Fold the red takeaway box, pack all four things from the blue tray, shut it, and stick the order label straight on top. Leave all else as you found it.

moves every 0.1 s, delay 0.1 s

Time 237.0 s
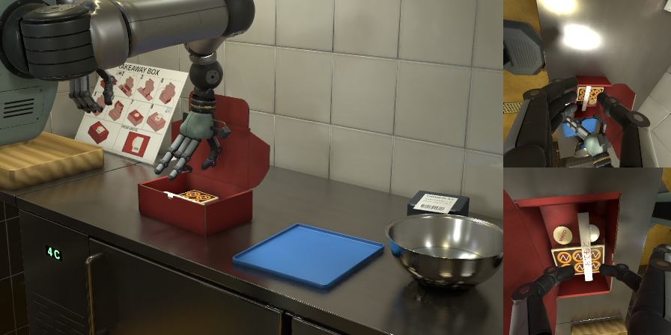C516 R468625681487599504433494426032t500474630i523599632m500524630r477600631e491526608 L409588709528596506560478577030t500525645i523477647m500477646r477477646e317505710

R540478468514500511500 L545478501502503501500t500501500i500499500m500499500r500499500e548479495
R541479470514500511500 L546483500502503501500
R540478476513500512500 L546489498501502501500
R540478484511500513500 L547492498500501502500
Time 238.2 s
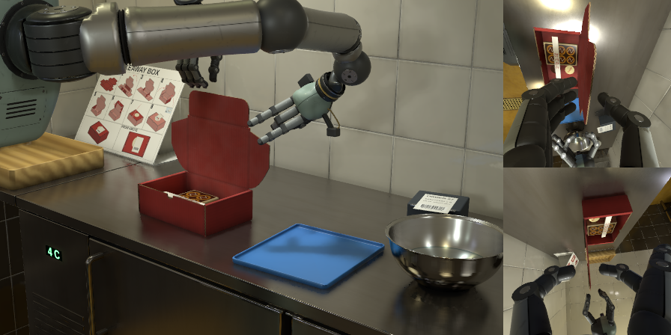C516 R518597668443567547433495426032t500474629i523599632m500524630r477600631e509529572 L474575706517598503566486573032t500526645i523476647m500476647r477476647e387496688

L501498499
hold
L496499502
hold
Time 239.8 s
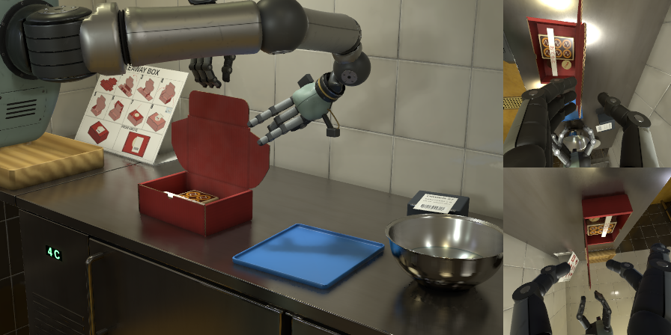C516 R517597668443567548433495426066t500460642i523591638m500543645r477594637e509529571 L479574705517599503566486573032t500526645i523476647m500476647r477476647e393498683

Rt500483499r500487505
Rt500490498m500504499
Rr500498501
Rt500499499i500497500m500499500r500497501 L498501499t500499500i500502500m500501500r500502500
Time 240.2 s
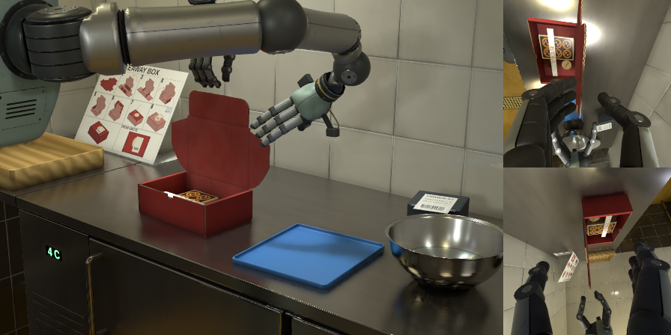C516 R517597668443567548433495426126t500428646i523575646m500573647r477574646e509529571 L479574705517599503566486573032t500526645i523476647m500476647r477476647e393498683

Rt500501500i500498500 L497512497501500499500t500496499r500501500
Rt500505502i500497501m500498501r500495502 L495522496501499498500t500498500
Rt500501500i500498500m500498500r500498500 L495524497501499498500t500496500i500503500m500504500r500503500
Rt500503499i500495500m500496500r500496500 L496520499501500499500t500497500i500502500m500502500r500502500
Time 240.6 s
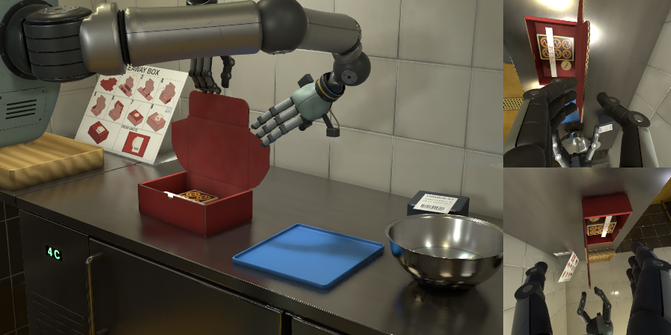C516 R517597668443567548433495426126t500427646i523572647m500572647r477571647e509529571 L479579704518598504566485574029t500524645i523477647m500477647r477477647e391500686

Rm500497499r500497499 L498515499501500499500t500499500i500501500m500501500r500501500
Rt500502499i500496499m500497499r500497499 L498512498t500497500i500504500m500503500r500503500
Rt500503499i500496499m500497499r500496499 L498506499t500495500i500505500m500505500r500505500
Rt500503500i500496500m500496500r500496500 L498502499i500505500
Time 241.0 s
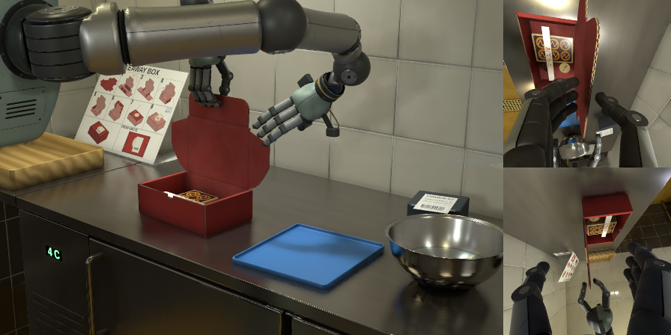C516 R517597668443567548433495426120t500431645i523567647m500568647r477567647e509529571 L479587704519598505565483574025t500522645i523479647m500479647r477479646e390503689

Rt500503500i500497500m500496500 L497500500t500495500i500505500m500505500r500505500
Rt500503500i500497500m500495500r500497500 Lt500498500i500501500m500501500r500501500
Rt500503500i500496500m500495500r500496500 L498499500t500495498i500503499m500503499r500502499
Rt500503500 Lt500498500i500503500m500502500r500502500
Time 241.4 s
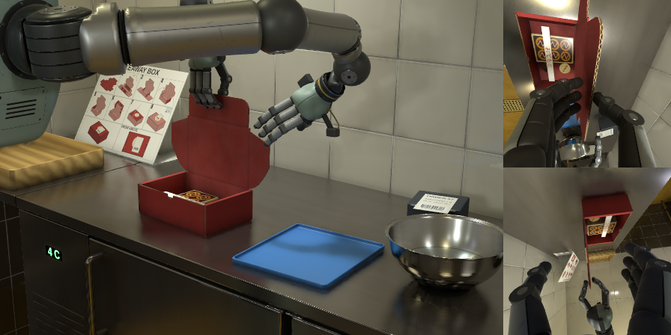C516 R517597668443567548433495426111t500434645i523563647m500563647r477563647e509529571 L478587704519598505565483574015t500517645i523485647m500484647r477484647e390503689

Rt500503500 Lt500496500i500504500m500505500r500504500
Rt500500499 Lt500498501
Rt500503501i500497501m500497501r500497501 Lt500499500i500501500m500501500r500501500
Rt500500499i500499500m500499500r500499500 Lt500495498i500503499m500502499r500502499
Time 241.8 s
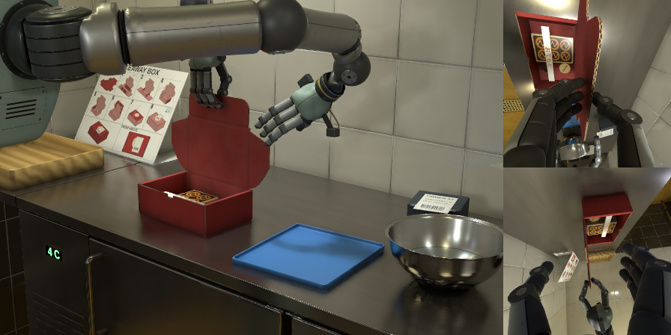C516 R517597668443567548433495426105t500437645i523560646m500560647r477560647e509529571 L478587704519598505565483574008t500514645i523488647m500488646r477487646e390503689

Rt500502500i500499500 Lt500500501i500499500m500499500r500499500
Rt500505500i500498500m500498500r500498500 Lt500497499i500502500m500502500r500501500
Rt500503500m500498500r500498500 Lt500501501i500500501m500500501r500500501
Rt500501500i500499500m500499500r500499500 L498498500t500497500i500504500m500504500r500504500
Rt500504500i500497500m500498500r500498500 Lt500496500i500505500m500505500r500504500
